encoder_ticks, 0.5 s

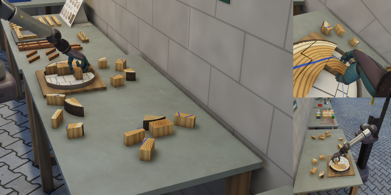R joints -64 68 -50 89 41 19 28, 599 238 64, 0 0 -100, 95 -30 0, 44, tips 15 17 124, 23 77 126, 6 76 125, -10 40 62, -22 40 57. Torso joints 770. Base. Camera -391 -1579 892, 56 70 -44, 78 -62 1
1318,2823,1476,3057,2516,2259,2365,44,15,17,124,23,77,126,6,76,125,-10,40,62,-22,40,57,770,0,0,2048

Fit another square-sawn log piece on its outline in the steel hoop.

1311,2800,1462,3065,2507,2274,2361,46,15,14,124,23,79,126,6,79,125,-10,40,65,-21,39,59,770,0,0,2048
